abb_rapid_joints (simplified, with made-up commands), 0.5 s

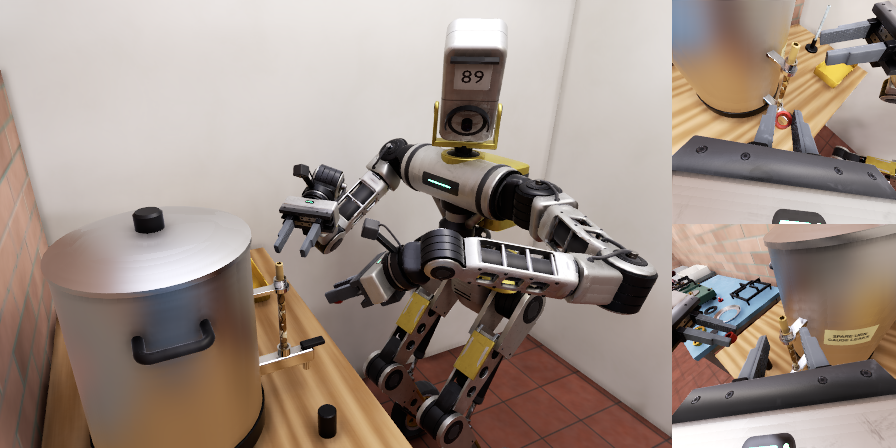R joints 50 5 -34 111 -157 76 17, 542 39 298, 76 55 -35, 59 -81 0, 43. L joints 84 62 -74 97 -62 52 -35, 531 178 266, 39 -74 -55, -89 -47 0, 22. Torso joints 300. Base. Camera 933 767 702, -51 -76 -40, -83 56 0
T_ROB_R: MoveAbsJ [49.6,5.2,-34.3,110.5,-156.7,76.1,17.3], v10, fine, tool0;
T_ROB_R: g_MoveTo 43.0;
T_ROB_L: MoveAbsJ [84.3,62.1,-73.8,97.2,-61.6,51.7,-35.5], v10, fine, tool0;
T_ROB_L: g_MoveTo 21.8;
Set_torso [299.9];
Set_base [0.0,0.0,0.0];

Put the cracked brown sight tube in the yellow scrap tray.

T_ROB_R: MoveAbsJ [50.3,3.8,-35.5,105.9,-157.7,72.7,16.6], v40, fine, tool0;
T_ROB_R: g_MoveTo 34.0;
T_ROB_L: MoveAbsJ [84.3,62.0,-73.8,97.1,-61.6,51.7,-35.5], v10, fine, tool0;
T_ROB_L: g_MoveTo 16.9;
Set_base [0.1,0.0,0.0];
